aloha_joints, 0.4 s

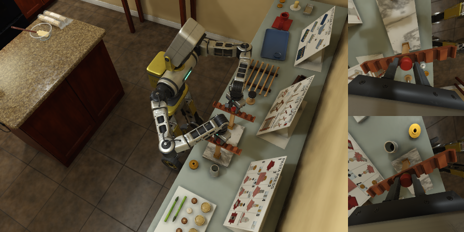R joints 89 53 -80 109 -87 99 160, 419 -225 249, 0 0 -100, -97 25 0, 31. L joints 94 16 -86 95 -86 95 -35, 412 6 250, 0 0 -100, -91 42 0, 41. Torso joints 459. Base. Camera 633 -856 1572, -33 42 -84, 87 49 -10
[1.645, 0.277, -1.509, 1.664, -1.495, 1.650, -0.616, 0.37, 1.548, 0.931, -1.389, 1.901, -1.526, 1.727, 2.796, 0.28, 0.459, 0.000, 0.000, 0.000]

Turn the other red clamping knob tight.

[1.647, 0.278, -1.513, 1.663, -1.492, 1.642, -0.332, 0.37, 1.548, 0.931, -1.389, 1.902, -1.529, 1.725, 2.802, 0.17, 0.459, 0.000, 0.000, 0.000]
